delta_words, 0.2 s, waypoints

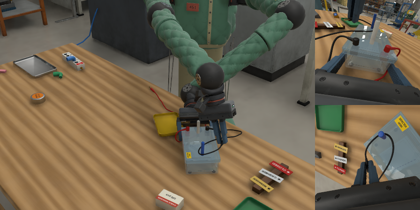R 192 743 1005, 19 92 -35, -87 32 36, 8. L 123 809 1116, 2 28 -96, -100 0 -3, 104. Camera 1640, -1 52 86, 100 2 0

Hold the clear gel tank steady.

R left 22 away 5 tipnear 1 ccw 16 tipleft 11 close 7 L up 1 tipaway 0 close 14
